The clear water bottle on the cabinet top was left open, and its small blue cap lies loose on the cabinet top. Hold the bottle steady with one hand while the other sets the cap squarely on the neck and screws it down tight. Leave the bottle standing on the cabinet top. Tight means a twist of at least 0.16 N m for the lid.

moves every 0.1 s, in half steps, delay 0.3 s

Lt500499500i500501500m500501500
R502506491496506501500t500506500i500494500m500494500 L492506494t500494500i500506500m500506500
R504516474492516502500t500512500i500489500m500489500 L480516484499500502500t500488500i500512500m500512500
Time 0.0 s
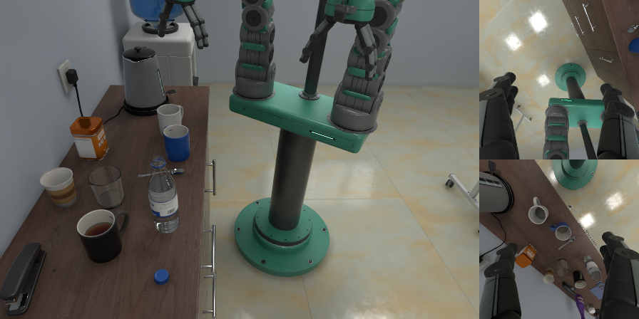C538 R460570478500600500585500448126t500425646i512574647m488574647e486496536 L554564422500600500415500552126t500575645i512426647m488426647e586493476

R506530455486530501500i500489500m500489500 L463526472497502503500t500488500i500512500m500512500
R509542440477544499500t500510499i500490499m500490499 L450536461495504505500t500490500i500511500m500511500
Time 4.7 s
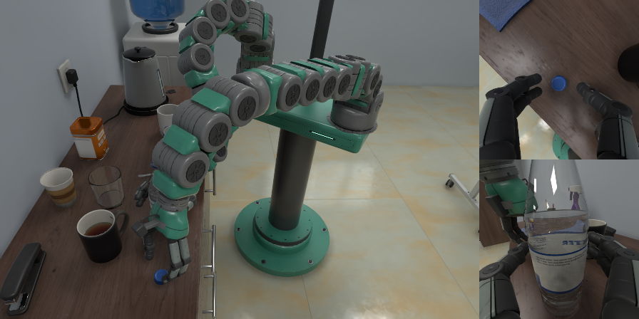C538 R456639381459500409409500541090t500446646i512553647m488553647e469589480 L464649350480594474425502566054t500536645i512465646m488465646e521577415

R496500491 L498504500
hold
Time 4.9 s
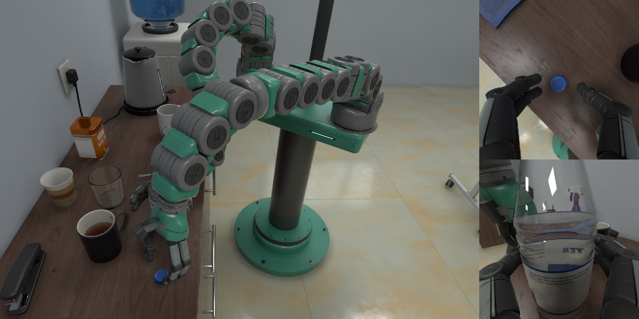C538 R455639378459500409409500541090t500446646i512553647m488553647e470589478 L464650350481595474425503566054t500536645i512465646m488465646e521579414

L500502500
R500500500
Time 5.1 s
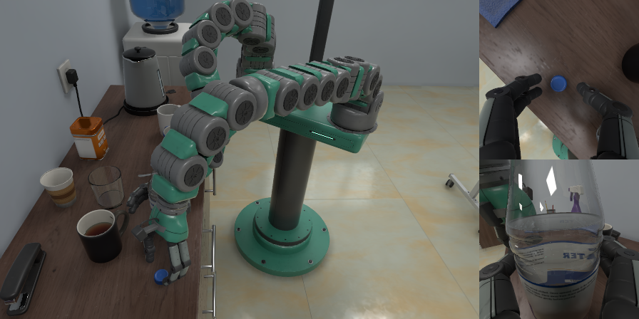C538 R454639377459500409409500541090t500446646i512553647m488553647e471589478 L464651350481595474425503566054t500536645i512465646m488465646e520579414

Rt500501500
Rt500506500i500495500m500495500 L500508500501500498500t500495500i500505500m500505500
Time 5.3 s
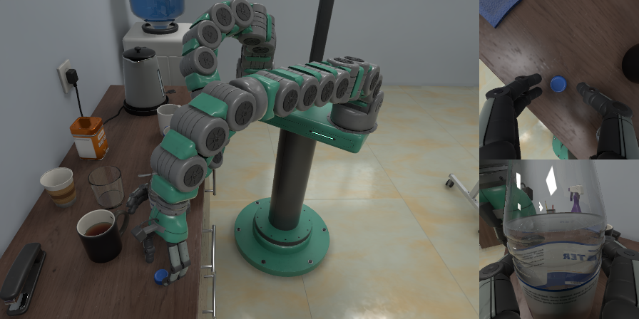C538 R455639377459500409409500541090t500446646i512553647m488553647e471589478 L464651350481595474425503566054t500536645i512465646m488465646e520579414

L500520500503500497500
L500528500503500497500
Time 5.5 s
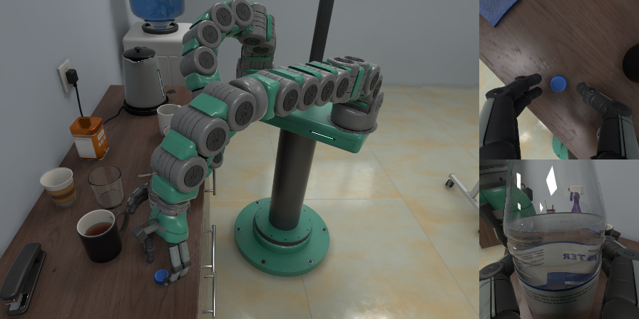C538 R454639376459500409409500541090t500446646i512553647m488553647e471589478 L464651350481595474425503566054t500536645i512465646m488465646e520579414

Ri500495500m500495500 L500524500503500497500t500495500i500505500m500505500
Ri500495500m500495500 L500512500t500495500i500505500m500505500
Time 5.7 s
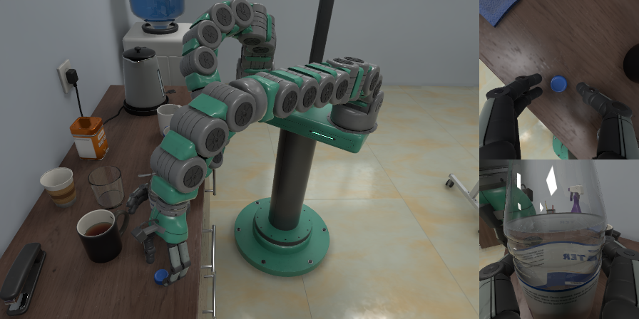C538 R454639377459500409409500541083t500450646i512550647m488550647e471589478 L464653350482595475425503566048t500533645i512468646m488468646e520582414

Rt500501500i500495500m500495500 Lt500495500i500505500
Rt500503500i500495500m500495500 Lt500495500i500505500m500504500
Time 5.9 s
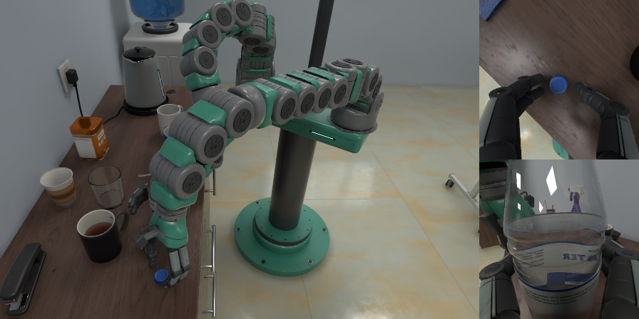C538 R454639377459500409409500541079t500451646i512548647m488548647e471589478 L464656350483596476425503566044t500531645i512470646m488470646e519585413

Ri500495500m500495500 Lt500495500i500505500m500504500
Rt500504500i500495500m500495500 Lt500495500i500505500
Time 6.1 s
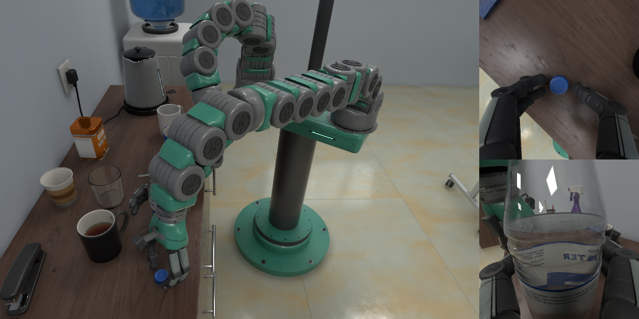C538 R455639376459500409409500541076t500452646i512545647m488544647e471589478 L465656350483596476425503566038t500528645i512473646m488472646e519586413

Rt500504500i500495500m500495500 Lt500495500i500505500m500504500
Rt500504500i500495500m500495500 Lt500495500i500505500
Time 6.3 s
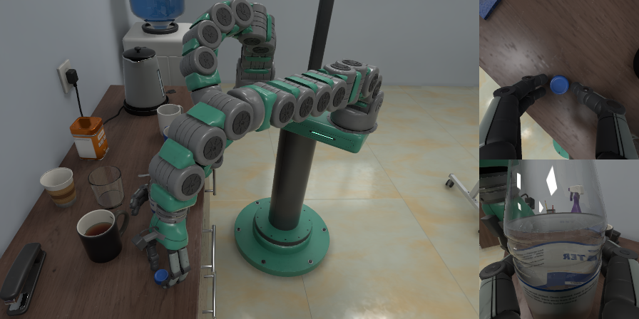C538 R455639377459500409409500541071t500453646i512542647m488542647e471589478 L465656350484596476425503566034t500525645i512476646m488472646e519586413

Rt500505500i500495500m500495500 Lt500501500i500499500m500505500
Rt500505500i500495500m500495500 Lt500501500i500499500
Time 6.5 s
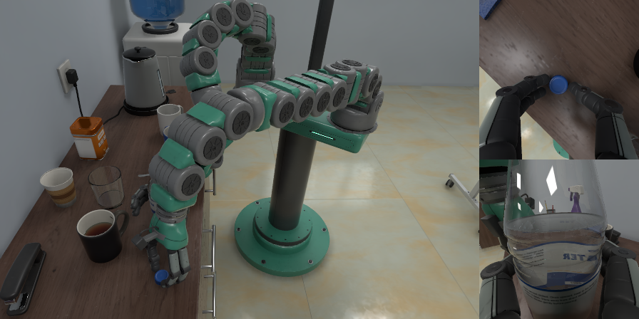C538 R454639377459500409409500541067t500455646i512539647m488539647e471589478 L465656350484596476425503566030t500522645i512478647m488472646e519586413

Rt500505500i500495500m500495500 Lt500496499i500504499m500502500
Rt500505500i500495500m500495500 Lt500491497i500508498m500505499
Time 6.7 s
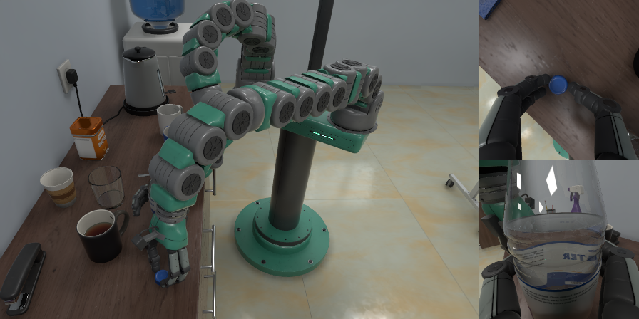C538 R454639377459500409409500541062t500458646i512536647m488536647e471589478 L465656350484596476425503566029t500522646i512479647m488473646e519586413

Rt500505500i500495500m500495500 Lt500487496i500511497m500508498
Rt500505500i500495500m500495500 Lm500509498
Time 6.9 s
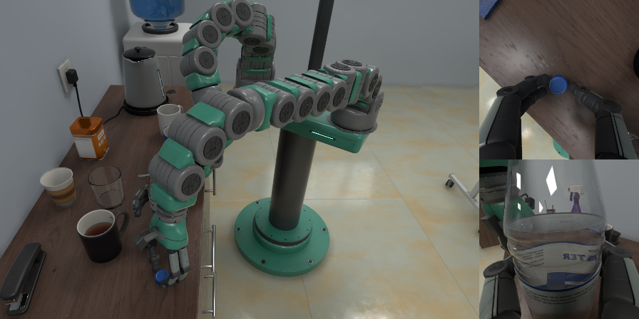C538 R454639377459500409409500541057t500460646i512534647m488534647e471589478 L465656350484596476425503566030t500523646i512478647m488473646e519586413

Rt500505500i500495500m500495500 L498504500i500512497m500506499
Rt500505500i500495500m500495500 Li500513496m500503499
